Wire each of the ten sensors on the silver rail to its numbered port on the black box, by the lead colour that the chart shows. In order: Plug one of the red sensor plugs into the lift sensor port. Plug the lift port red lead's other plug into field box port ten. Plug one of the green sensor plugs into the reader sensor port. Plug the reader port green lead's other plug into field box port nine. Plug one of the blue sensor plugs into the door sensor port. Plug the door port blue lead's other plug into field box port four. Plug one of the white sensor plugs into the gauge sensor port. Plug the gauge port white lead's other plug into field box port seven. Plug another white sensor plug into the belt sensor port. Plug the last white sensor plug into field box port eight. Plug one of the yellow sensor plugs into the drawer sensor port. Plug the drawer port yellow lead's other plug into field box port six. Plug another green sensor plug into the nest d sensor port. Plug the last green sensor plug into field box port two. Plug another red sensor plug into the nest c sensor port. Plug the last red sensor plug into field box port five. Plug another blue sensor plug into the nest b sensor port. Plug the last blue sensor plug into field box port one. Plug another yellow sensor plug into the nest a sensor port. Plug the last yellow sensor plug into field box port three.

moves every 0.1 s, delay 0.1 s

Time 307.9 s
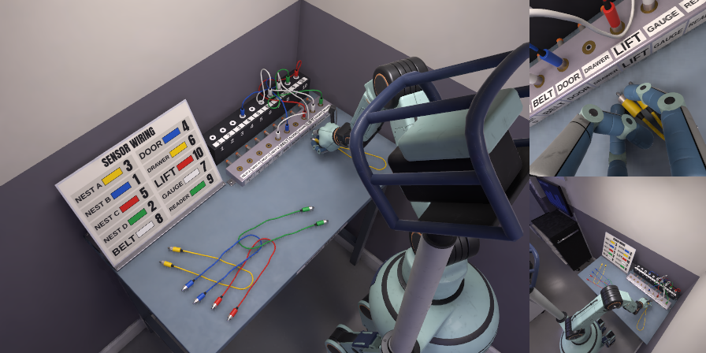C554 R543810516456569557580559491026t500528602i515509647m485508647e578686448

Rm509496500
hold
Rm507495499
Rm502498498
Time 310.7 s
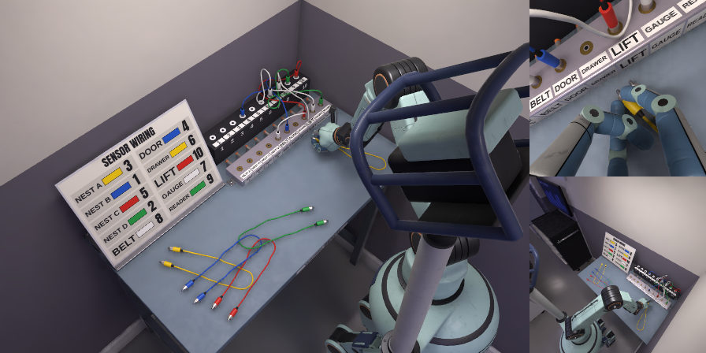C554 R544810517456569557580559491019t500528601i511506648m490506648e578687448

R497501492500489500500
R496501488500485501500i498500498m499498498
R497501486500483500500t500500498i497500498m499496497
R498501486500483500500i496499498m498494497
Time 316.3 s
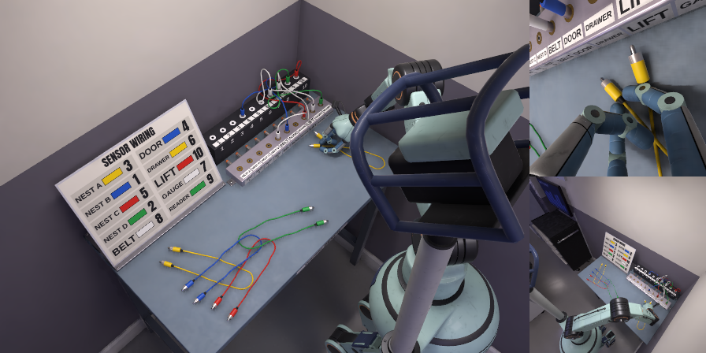C554 R549812511435576500576565500024t500529602i513507645m486507646e591695458

Ri483493491m518494491
Rm516495491
Rt500500501i490499495m509500496
Ri490502496m509503497
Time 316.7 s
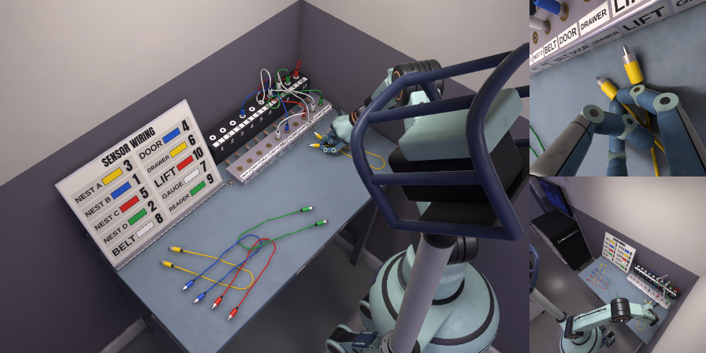C554 R550813511436576500576564500015t500529601i509502643m492503643e591696459

hold
Ri490501496m508503497
hold
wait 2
R501490499
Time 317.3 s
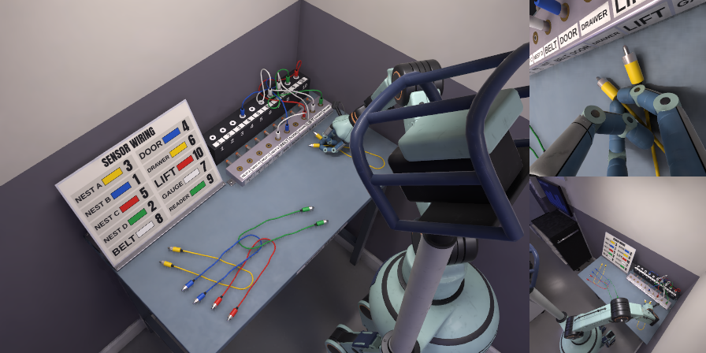C554 R550813511436577500577564500015t500529602i509503643m492504643e591696459

R502476498
R503465498i490499495m510500496
R504458498i489497494m512498494
R504450498502498499500i488496493m513498493
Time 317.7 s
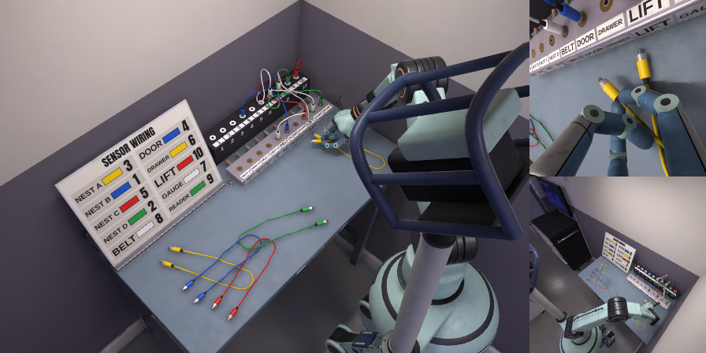C554 R550804511436577500577564500016t500529602i508505644m492506644e592689454

R504443498505495497500i487496493m514497493
R504438498507492496500i486496493m514497493
R505435497508491496500t500500499i486496493m515497493
R506434497509491495500
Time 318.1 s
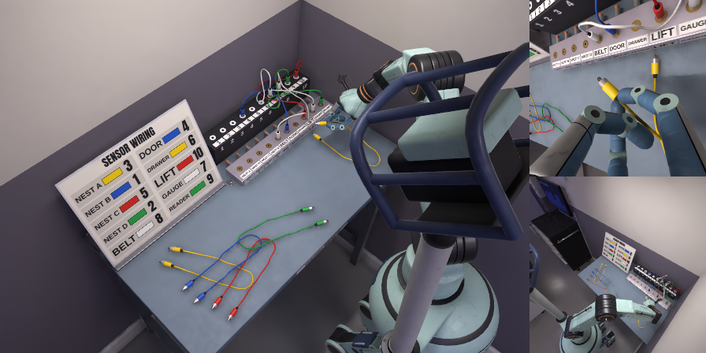C554 R552779510438579502579561510015t500528602i509504644m492505644e593675441

R507433497509490495500
R507434497509489495500
R507434497510488494500
R506435497512488494500
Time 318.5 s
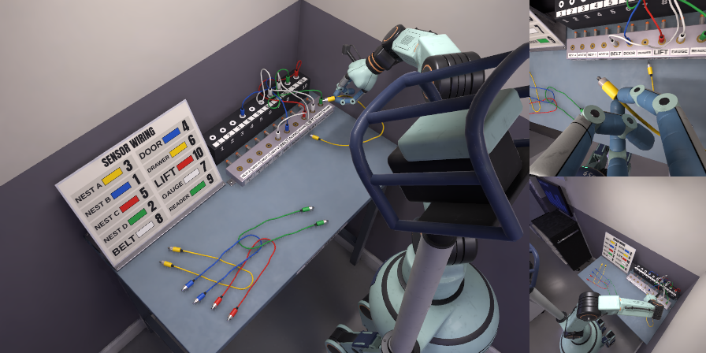C554 R555750508444583505580552529015t500529601i509503644m493504644e594664425

R506434496513487494500
R506434496513486493500
R506434497513486493500
R505434496513486493500
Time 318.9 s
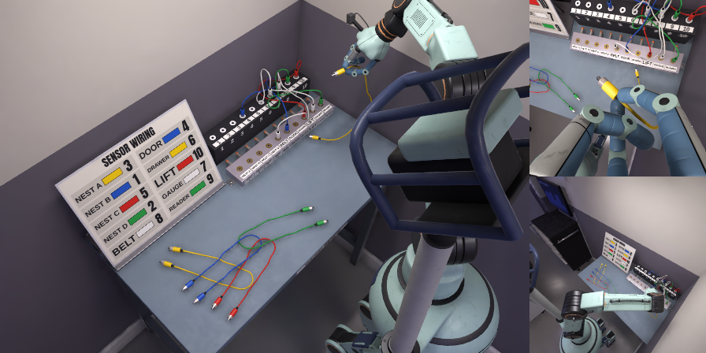C554 R559721507451586512576536553015t500529601i509503644m493504644e595658413

R505435495513487493500
R506440494513487493500
R506445494513487493500
R505459494513487493500
